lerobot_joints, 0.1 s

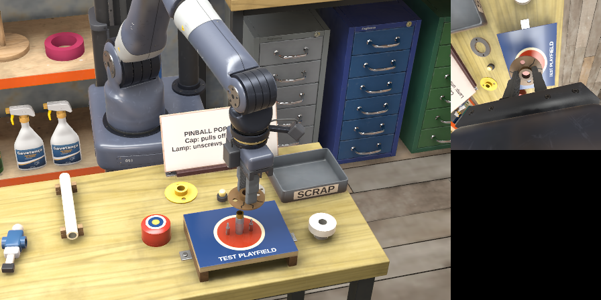R joints -18 38 65 0 78 -82, 557 159 130, 0 0 -100, 99 17 0, 27. Torso joints 416. Camera 1597 -120 1036, -78 18 -60, 21 98 2
{"j1.pos": -17.8, "j2.pos": 37.9, "j3.pos": 64.7, "j4.pos": -0.1, "j5.pos": 77.6, "j6.pos": -82.0, "grip.pos": 25, "t1.pos": 415.8}

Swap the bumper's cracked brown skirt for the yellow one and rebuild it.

{"j1.pos": -21.6, "j2.pos": 35.4, "j3.pos": 68.0, "j4.pos": 0.3, "j5.pos": 76.5, "j6.pos": -87.3, "grip.pos": 18, "t1.pos": 415.8}
